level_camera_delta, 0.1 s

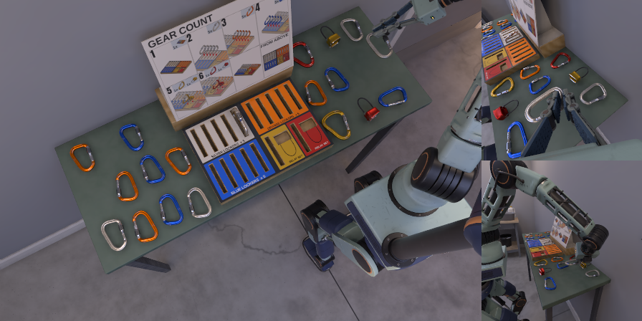R 437 1008 774, -68 73 -4, -10 -4 99, 8. Base. Camera 1143, 0 95 32, 100 0 0

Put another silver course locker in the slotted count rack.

R450471474507499486492 B500500500
